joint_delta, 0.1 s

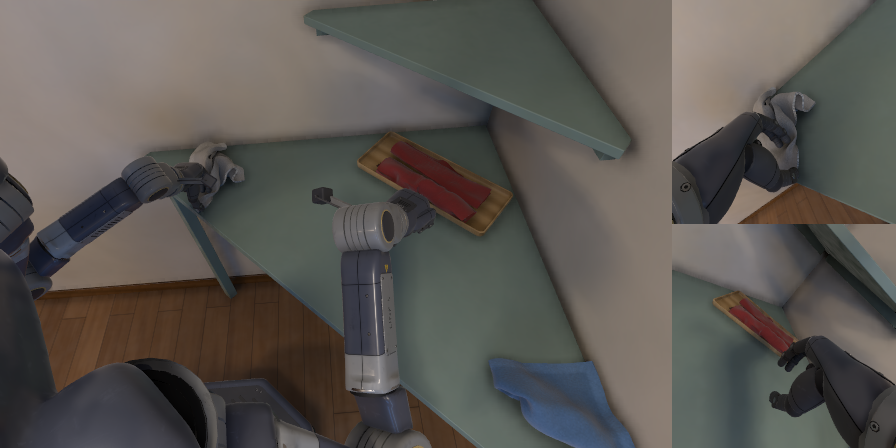R joints 37 44 -63 105 18 -80 33, 553 -133 143, 17 2 -99, 98 9 17, 40, tips 15 19 124, 24 74 125, 6 74 125, -10 40 66, -22 39 60. L joints 107 28 -112 117 -5 -79 54, 401 336 20, 4 4 -100, -76 -64 -6, 39, tips 15 -20 125, 23 -73 126, 7 -74 125, -10 -40 67, -21 -39 60. Torso joints 553. Base. Camera 158 -360 776, 42 42 -81, 66 -75 -5

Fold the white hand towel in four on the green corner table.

R500500500499500500500501t500500500m500500500r500500500l500500500 L507503487493498511508501t500500500i500499500m500500500r500499500l500500500 B500500500
